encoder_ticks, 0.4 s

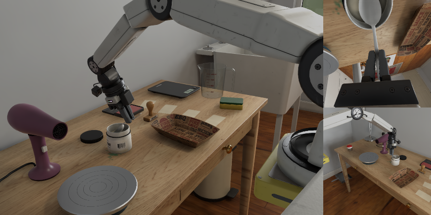R joints 14 71 53 -19 67 -8, 657 -194 128, -23 -25 -94, 8 -97 24, 7. Camera 87 416 501, 55 -75 -38, -81 -58 -3
2206,2856,2655,1829,2805,1962,7

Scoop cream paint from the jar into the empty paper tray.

2203,2926,2570,1829,2824,1955,4
